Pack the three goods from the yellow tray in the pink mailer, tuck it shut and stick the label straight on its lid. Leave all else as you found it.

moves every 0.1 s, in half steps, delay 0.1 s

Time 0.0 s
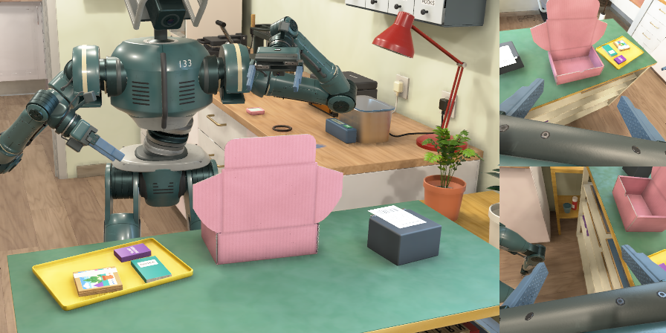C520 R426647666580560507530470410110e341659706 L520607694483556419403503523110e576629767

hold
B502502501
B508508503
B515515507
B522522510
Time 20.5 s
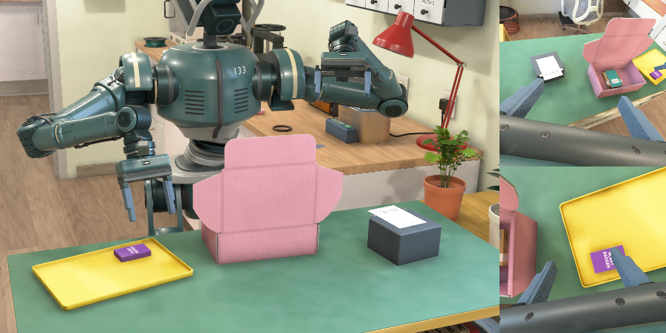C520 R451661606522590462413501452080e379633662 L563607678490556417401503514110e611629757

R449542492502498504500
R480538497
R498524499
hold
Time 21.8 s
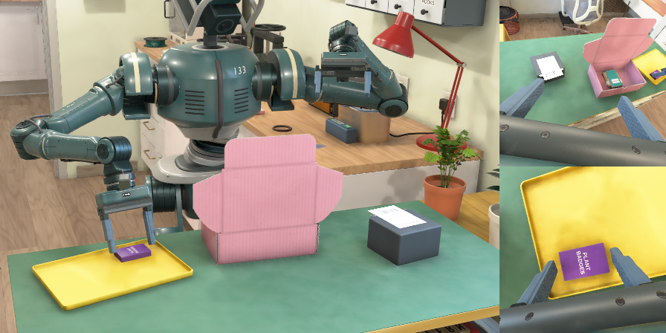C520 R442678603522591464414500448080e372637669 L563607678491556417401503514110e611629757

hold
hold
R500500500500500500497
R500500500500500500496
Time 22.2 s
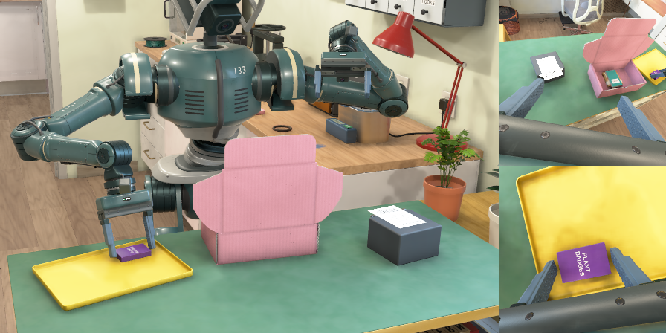C520 R442680603522591464414500449080e372638670 L563607678491556417401503514110e611629757

hold
R500500500500500500497
hold
R500500500500500500497
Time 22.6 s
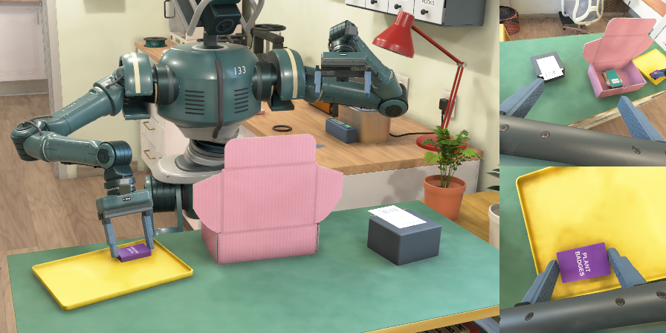C520 R442680603522591464414500449073e372638670 L563607678491556417401503514110e611629757

hold
R500500500500500500497
hold
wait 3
R500478500
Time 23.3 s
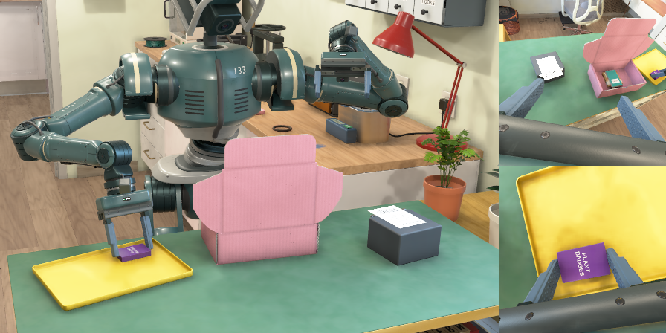C520 R442680603522591464414500448068e372638670 L563607678491556417401503514110e611629757

R505458503
R532444517498500499500
R562444533498502499500
R582442542496504500500
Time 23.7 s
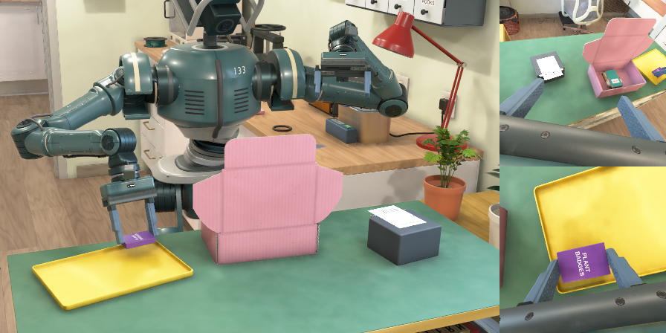C520 R447672605522590463414500449068e373636668 L563607678491556417401503514110e611629757

R593444543
R600446540
R605450532
R610462523
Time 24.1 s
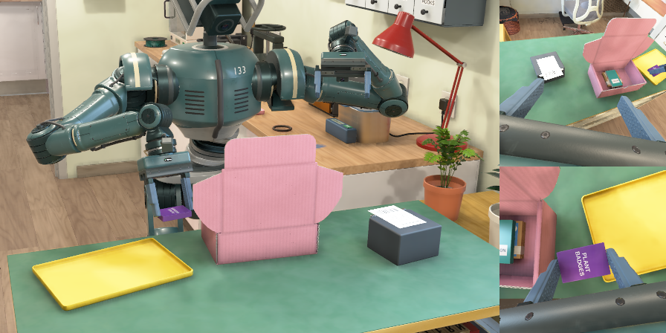C520 R467660614521590462413499450068e386636659 L563607678491556417401503514110e611629757

R617476516e606486455
R620490511
R620498508503498499500
R616508506
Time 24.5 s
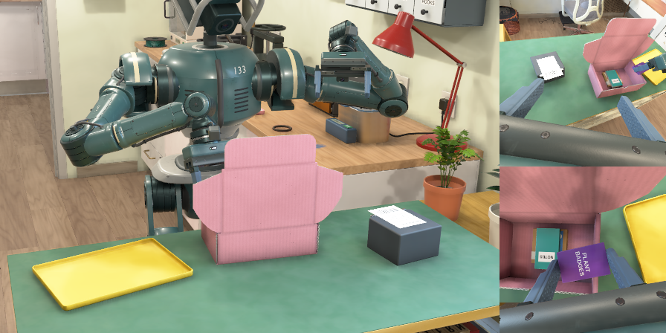C520 R492655617521590462414499450068e408633649 L563607678491556417401503514110e611629757

R607514505
R575524504
R539530501
R513522498
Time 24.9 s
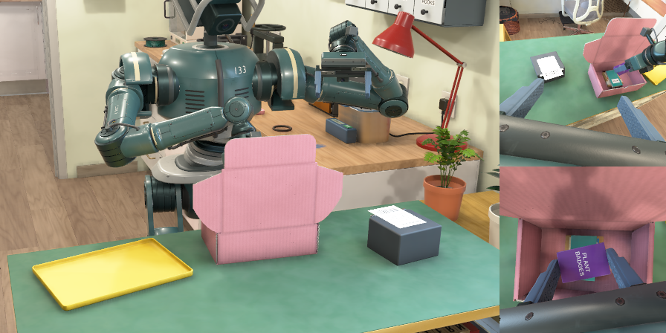C520 R511659618521591464414500449068e428633647 L563607678491556417401503514110e611629757

R503508499
hold
hold
hold
R500516500
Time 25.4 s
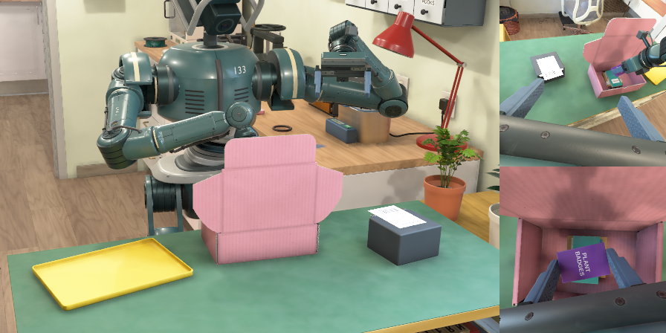C520 R512661618522591463414500449068e430634647 L563607678491556417401503514110e611629757

R500534500
R500546500
R500548500
R500538500
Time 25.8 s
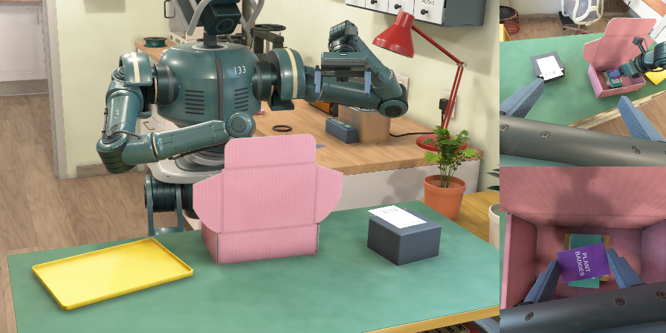C520 R512668618522591463414500449068e429637648 L563607678491556417401503514110e611629757

R500528500
R500518500
R500516500500500500510
hold
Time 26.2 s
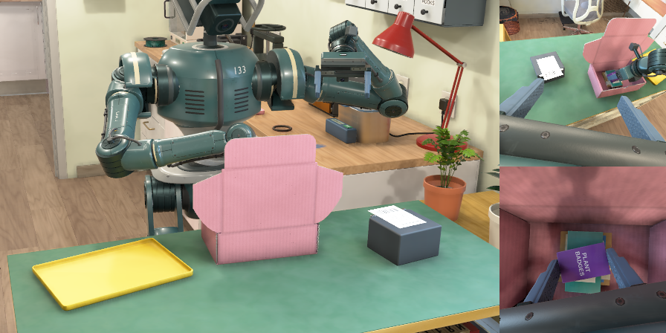C520 R512674618522590463414500449068e428640649 L563607678491556417401503514110e611629757

hold
hold
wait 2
R500480500 L501506487508508498460
R497462501 L503514472514514497460
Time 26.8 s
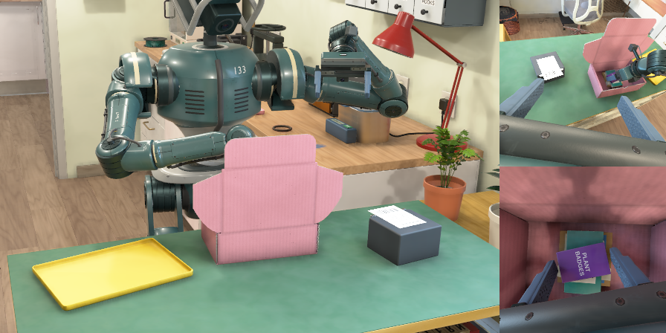C520 R512675618522591463414500449078e428641649 L563607678491556417401503514110e611629757

R491452504499496502500 L505516465517516496460e505448510
R482454506498492503500 L505516465517518496460e504478474
R479456508496490502500 L505514465517518496460e501510437
R479456508495488504460 L504516463518518494460e498516423
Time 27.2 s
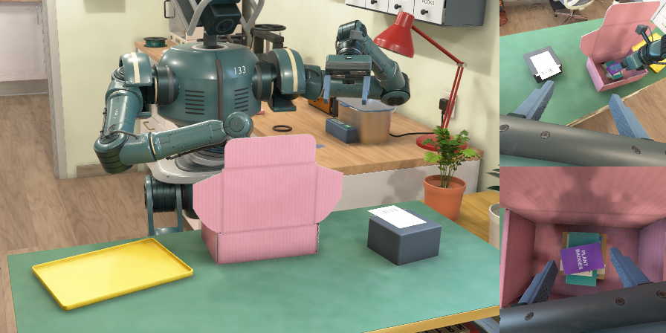C520 R510666619522590463415499447078e427636648 L565610672484565425403504525078e612621757

R452462517493476507460 L505520449524524491460e491514400
R420468526488460512460 L506524433530532490462e479518374
R410466517487448513460 L500524420533538488500e471500372
R419454502491442515465 L496520415534542486500e467470386
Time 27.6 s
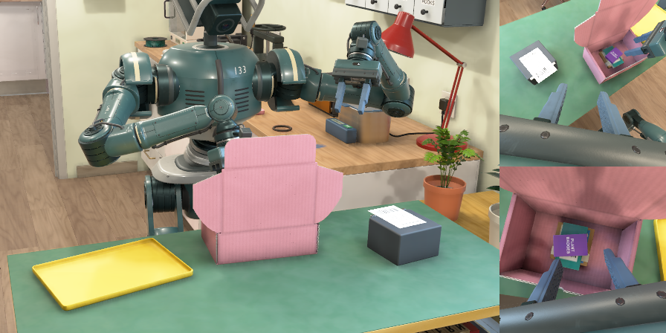C520 R500657623524589462427491433057e416633647 L566614661475577442410503543042e610625736

R433436482497442517500 L493512413531542484500e463446397
R444424465501442517500e473470502 L489508411528542485500e453430401
R454418453504442517500e485454498 L483504410525544483500e441422402
R460416447507442516500 L479504409522546483500e428418408
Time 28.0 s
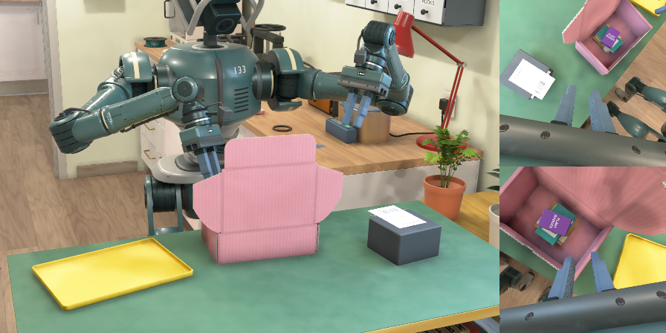C520 R485644620529591469462481409022e402626649 L565617642469591471427498569022e602615712

R465424438511444516500 L471516418516548482500e424426422
R472444435516444517500 L463530427509548482500e421446430
R484472434518452516500e557442488 L465542438501542487500e437478449
R495498436518464516500e569448491 L471546452496534491500
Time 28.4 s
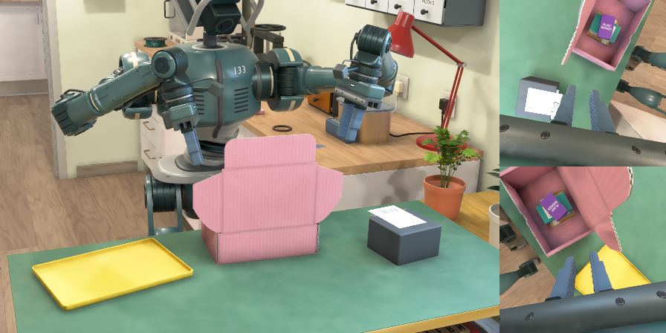C520 R478629607528595489505487401022e406613647 L558621625476597493455496589022e586600695

R500512439516472512500 L478546460494526494500
R506518449509484508500 L489536465498514496500
R506520459504494505500 L498524468
R505512477 L502510482
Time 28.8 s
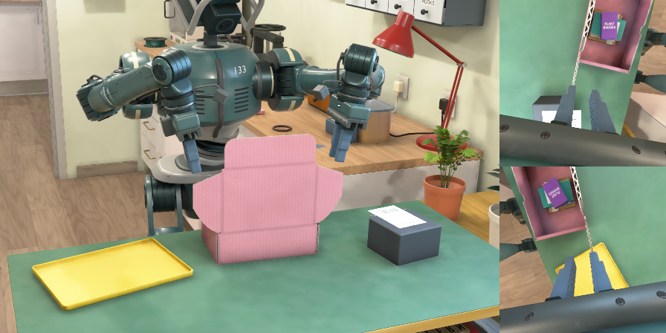C520 R478630595521598506526500404022e421605645 L554630616480598495473500596022e577601688

hold
R498500499
hold
hold
